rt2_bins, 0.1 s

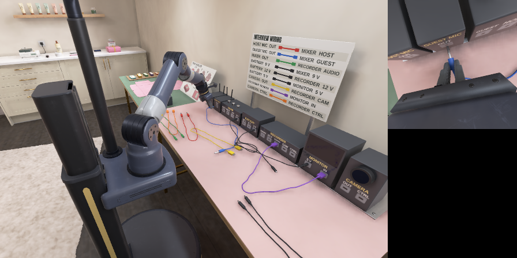R 619 401 876, 43 1 -90, 1 -100 -1, 13. Base. Camera -42 -670 1429, 38 77 -51, 89 -45 -1

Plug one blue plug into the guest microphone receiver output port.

0 132 128 128 128 128 128 255 128 128 128
